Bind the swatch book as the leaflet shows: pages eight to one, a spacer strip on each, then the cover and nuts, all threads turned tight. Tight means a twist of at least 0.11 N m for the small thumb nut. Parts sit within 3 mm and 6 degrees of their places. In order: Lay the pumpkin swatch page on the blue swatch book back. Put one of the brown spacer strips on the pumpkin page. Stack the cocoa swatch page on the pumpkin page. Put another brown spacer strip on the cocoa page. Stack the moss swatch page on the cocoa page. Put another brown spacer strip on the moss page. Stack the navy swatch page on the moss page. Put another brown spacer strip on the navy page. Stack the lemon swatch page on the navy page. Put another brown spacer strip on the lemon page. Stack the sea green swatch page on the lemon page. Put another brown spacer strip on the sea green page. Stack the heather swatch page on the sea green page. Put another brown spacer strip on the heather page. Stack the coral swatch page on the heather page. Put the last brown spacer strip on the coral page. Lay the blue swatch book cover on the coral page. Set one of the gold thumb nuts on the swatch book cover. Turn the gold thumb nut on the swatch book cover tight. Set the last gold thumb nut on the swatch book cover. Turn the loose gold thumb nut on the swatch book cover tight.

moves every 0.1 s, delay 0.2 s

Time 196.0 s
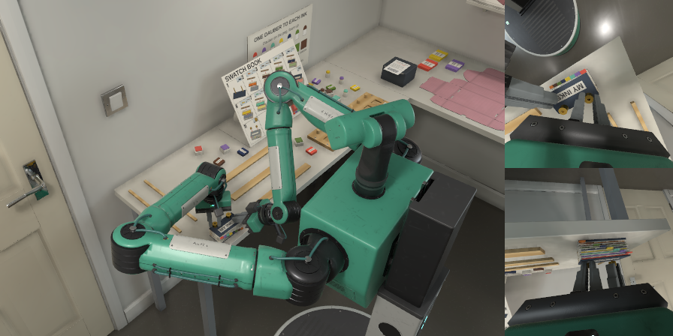C543 R482801517427556539452500412004e521705561 L468802511500600500401500510016e429728428

L501502500500502500500
hold
L501502500500500500510
L501502500500500500509
hold
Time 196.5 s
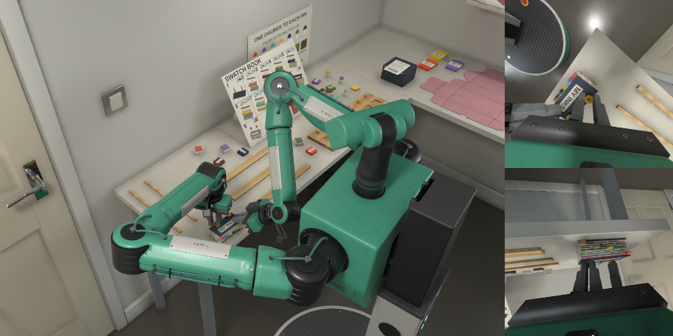C543 R482801517427556539452500412004e521705561 L468802511500600500404500528016e429728428

hold
L501499500500496500500
L501499500500477500500e500497500
L501499500500456500500
L501499500500447500500
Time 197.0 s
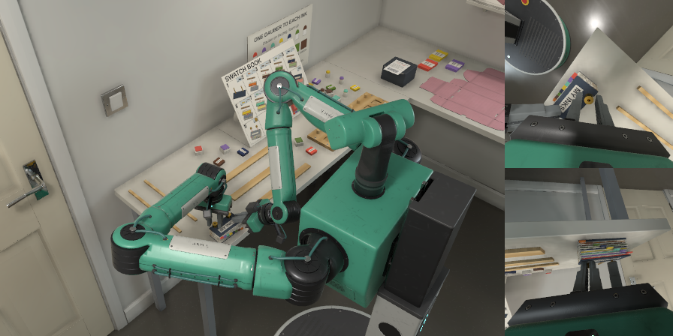C543 R482801517427556539452500412004e521705561 L468803511500600500401500513025e429728428

L501499500500445500500
L501499500500445500500e500499500
L501499500499446500500
L501499500499445500500
L501499500500445500500
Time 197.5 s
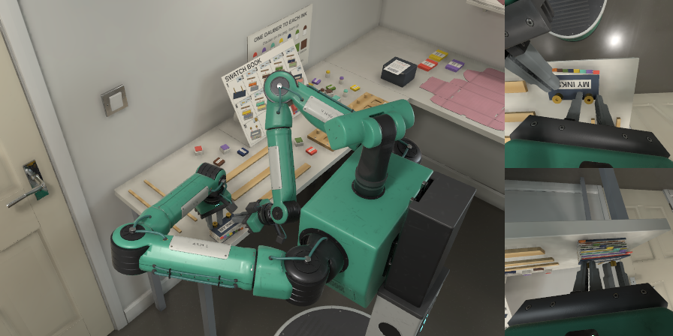C543 R482801517427556539452500412004e521705561 L468803511500600500430500429025e429727428

L501499500500446500500e500499500
L501499500500446500500
L501499500500446500500
L501499500500445500500
L501499500499445500500e500498501
